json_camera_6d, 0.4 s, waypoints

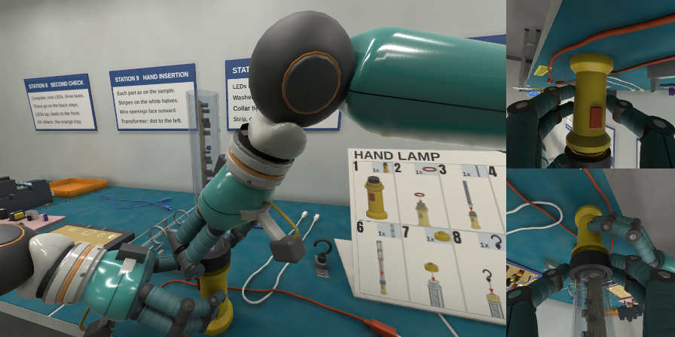R -54 114 253, -37 77 52, -70 14 -70, 45, tips 0 -32 145, 12 29 146, -12 31 146. L -65 181 270, 85 37 38, -33 -19 92, 32, tips 0 24 145, 12 -24 146, -12 -24 146. Base. Camera 284, 0 -98 -20
{"right": {"position": [-0.054, 0.114, 0.253], "rotation": [0.617, 0.623, -0.481, -0.695, 0.145, -0.704], "gripper": 0.045, "thumb": [0.000, -0.032, 0.145], "index": [0.012, 0.029, 0.146], "middle": [-0.012, 0.031, 0.146]}, "left": {"position": [-0.065, 0.181, 0.270], "rotation": [-0.416, 0.909, 0.037, -0.330, -0.188, 0.925], "gripper": 0.032, "thumb": [0.000, 0.024, 0.145], "index": [0.012, -0.024, 0.146], "middle": [-0.012, -0.024, 0.146]}, "base": [0.000, 0.000, 0.000]}

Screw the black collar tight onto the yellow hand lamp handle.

{"right": {"position": [-0.053, 0.113, 0.253], "rotation": [0.624, 0.622, -0.473, -0.686, 0.146, -0.713], "gripper": 0.047, "thumb": [0.000, -0.034, 0.145], "index": [0.012, 0.031, 0.146], "middle": [-0.012, 0.033, 0.146]}, "left": {"position": [-0.065, 0.181, 0.270], "rotation": [-0.416, 0.909, 0.037, -0.331, -0.189, 0.924], "gripper": 0.017, "thumb": [0.000, -0.008, 0.129], "index": [0.012, 0.002, 0.135], "middle": [-0.012, 0.002, 0.135]}, "base": [0.000, 0.000, 0.000]}
